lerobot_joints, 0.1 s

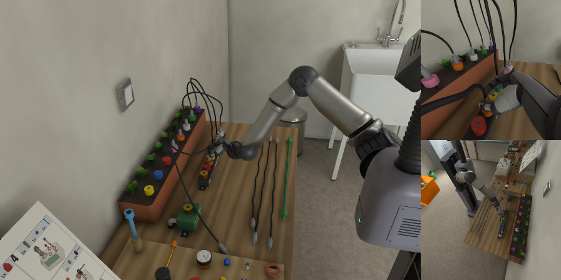R joints 129 26 3 104 33 51 35, 600 -333 81, 81 6 -58, 8 -100 1, 23, tips 13 21 105, 20 57 105, 5 57 105, -8 34 55. Torso joints 731. Base. Camera 325 628 808, 23 -80 -56, -97 -24 -5
{"j1.pos": 128.6, "j2.pos": 26.0, "j3.pos": 3.3, "j4.pos": 103.9, "j5.pos": 33.4, "j6.pos": 50.8, "j7.pos": 34.9, "grip.pos": 28, "thumb_x.pos": 12.7, "thumb_y.pos": 21.5, "thumb_z.pos": 104.6, "index_x.pos": 20.0, "index_y.pos": 56.6, "index_z.pos": 105.5, "middle_x.pos": 5.3, "middle_y.pos": 56.6, "middle_z.pos": 105.3, "ring_x.pos": -8.2, "ring_y.pos": 33.8, "ring_z.pos": 55.4, "t1.pos": 731.4, "forward.pos": 0.0, "left.pos": 0.0, "turn_left.pos": 0.0}

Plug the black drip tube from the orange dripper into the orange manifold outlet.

{"j1.pos": 133.2, "j2.pos": 16.0, "j3.pos": -2.1, "j4.pos": 98.1, "j5.pos": 65.7, "j6.pos": 34.3, "j7.pos": 4.7, "grip.pos": 26, "thumb_x.pos": 12.7, "thumb_y.pos": 21.6, "thumb_z.pos": 104.7, "index_x.pos": 20.0, "index_y.pos": 56.0, "index_z.pos": 105.6, "middle_x.pos": 5.5, "middle_y.pos": 56.3, "middle_z.pos": 105.1, "ring_x.pos": -8.3, "ring_y.pos": 33.9, "ring_z.pos": 55.7, "t1.pos": 731.3, "forward.pos": 0.0, "left.pos": -0.1, "turn_left.pos": 0.0}
